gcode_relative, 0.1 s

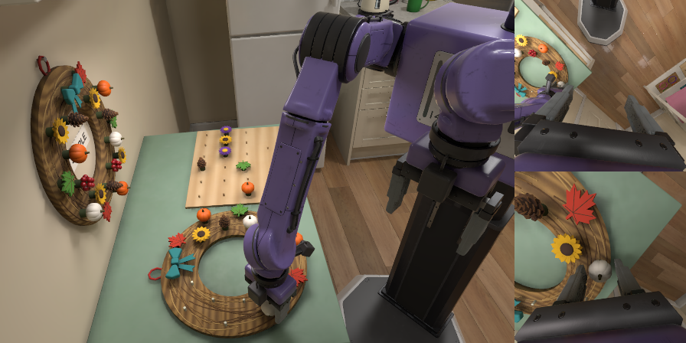R 519 -135 52, 0 -3 -100, -5 100 -3, 52. L 383 55 361, 0 0 -100, 0 100 0, 94. Base. Camera 769 146 738, -49 -59 -64, -74 67 -5

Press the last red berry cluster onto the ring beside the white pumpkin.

T1 G91 G1 X-1.3 Y-1.7 Z13.9
